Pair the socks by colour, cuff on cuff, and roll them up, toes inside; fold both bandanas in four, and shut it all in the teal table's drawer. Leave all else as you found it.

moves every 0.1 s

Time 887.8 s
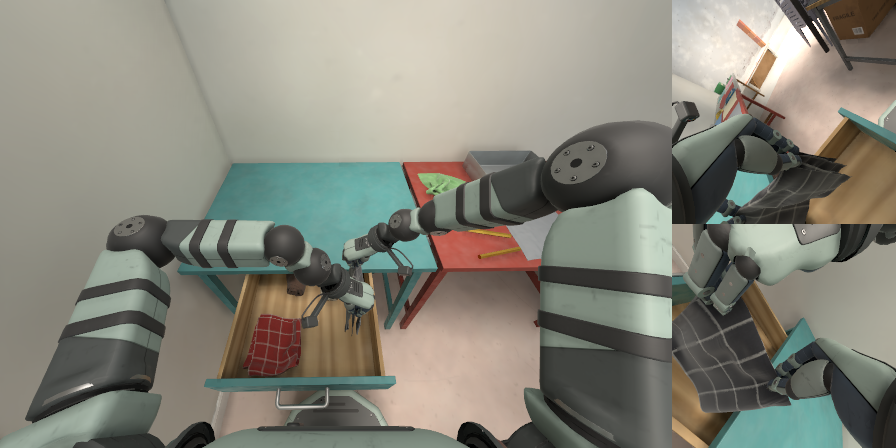C548 R513636331500599515400500499000t512531606i517544606m503543606r490539602e564532293 L513635301500600500400500503000t513469606i520458605m503460604r490462602e423574305 E500548

R504517492502501500500 L503516491
R504519494503501500500 L502518493500502500500
R504518494 L503518493
R503518493502500500500 L503518492500501500500e504518500
R503518494503501501500 L503518493500501500500e503517500
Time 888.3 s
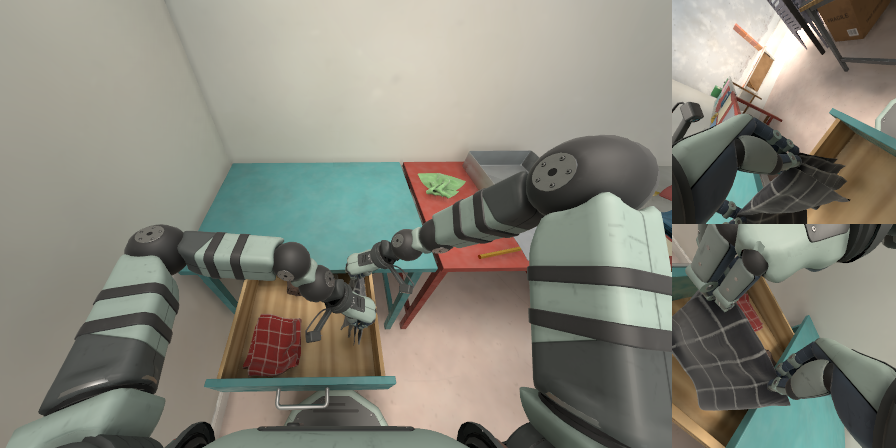C548 R515645328500598518400500500000t512531606i517544606m503543606r490539602e564538297 L514644298500600500400500506000t513469606i520458605m503460604r490462602e424582305 E500548

R503518496 L502518495e502513500
R502518498 L502517497500501500500e502514499
R502518500 L502518498e502513499
R501519500 L502518499e502512499
R501519500 L502518499
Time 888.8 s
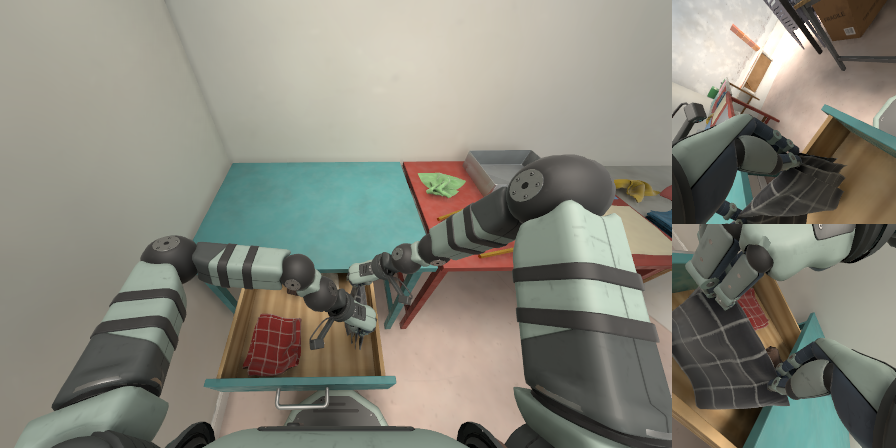C548 R517656327500598520400500501000t512531606i517544606m503543606r490539602e565546301 L516655297500600500400500508000t513469606i520458605m503460604r490462602e426588305 E500548

R501517499 L501517498
R501510499 L501510498
hold
hold
hold
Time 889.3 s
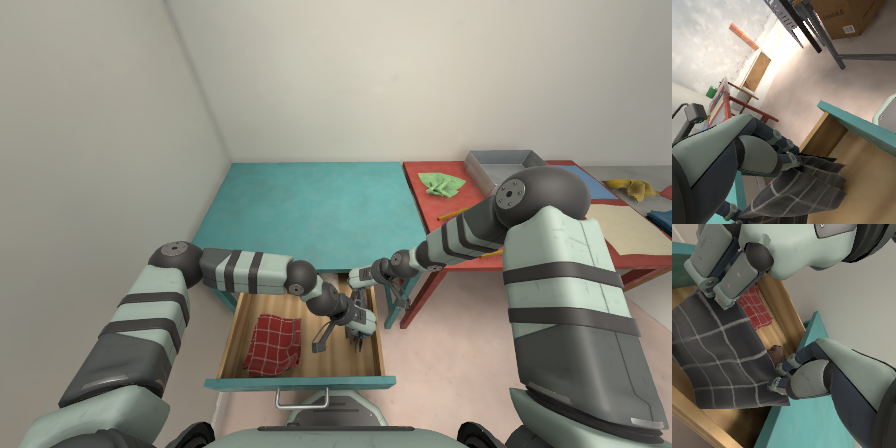C548 R517661327500598521400500501000t512531606i517544606m503543606r490539602e565550302 L516660297500600500400500508000t513469606i520458605m503460604r490462602e427591304 E500548

hold
hold
hold
hold
hold
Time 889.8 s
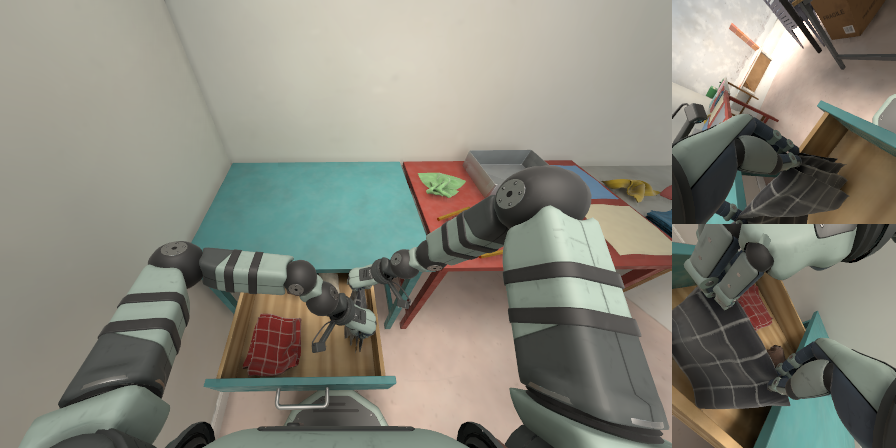C548 R517661327500598521400500501000t512531606i517544606m503543606r490539602e565550302 L516660297500600500400500508000t513469606i520458605m503460604r490462602e427591304 E500548

hold
hold
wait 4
R504504499 L505503499499496500500
R509508499 L510507500499492499500
R511509499 L512509500500491499500
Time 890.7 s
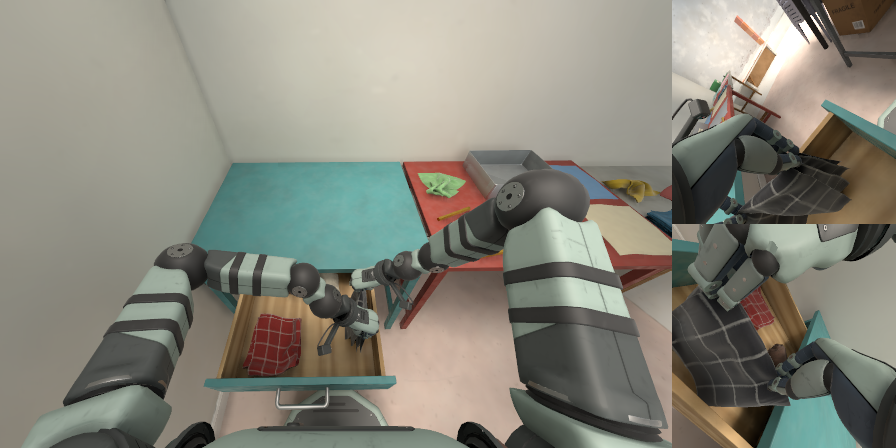C548 R520663327500598521400500501000t512531606i517544606m503543606r490539602e566551303 L519662297501600499400501500000t513469606i520458605m503460604r490462602e428593304 E500548

R510509498500500499500 L511509500500491500500
R509510498 L509509500500494500500
R507510499 L507510499
R506510499 L506510499
R506510499 L506509499
